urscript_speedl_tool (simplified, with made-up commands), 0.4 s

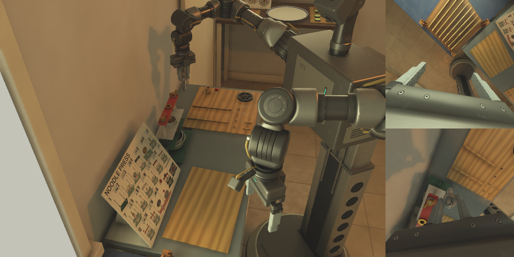R -74 859 1510, 0 100 0, 89 0 46, 31. L 143 697 571, 0 100 0, -31 0 95, 110. Base. Camera 1168, -2 61 79, 100 4 0

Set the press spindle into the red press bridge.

right: speedl(in_tool([-0.151, -0.157, -0.060, 0.00, 0.00, -0.53]), a=5)
right: rq_move(253)
left: speedl(in_tool([0.000, 0.000, 0.000, 0.00, 0.00, 0.00]), a=5)
left: rq_move(0)
set_base([0.000, 0.000, 0.000])
